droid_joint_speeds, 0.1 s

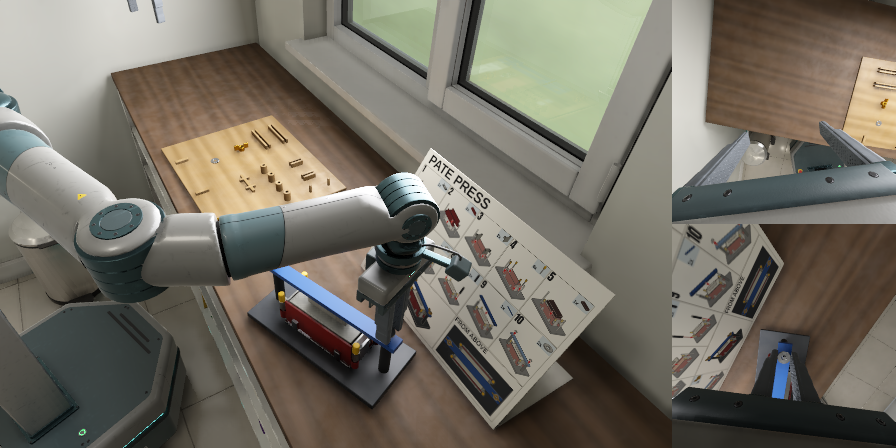R joints 81 94 -78 60 -91 93 -125, 334 -886 139, 0 0 -100, -100 -2 0, 23. L joints 109 37 -94 81 104 -99 45, 675 256 292, 0 0 -100, 0 -100 0, 128. Torso joints 660. Base. Camera -72 -1119 795, 56 48 -68, 65 -76 0

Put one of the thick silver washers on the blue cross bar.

[-0.02, 0.01, -0.02, 0.02, 0.02, -0.03, 0.01, 1.00, 0.00, 0.00, 0.00, 0.00, 0.00, 0.00, 0.00, 0.00, 0.000, 0.000, 0.000, 0.00]
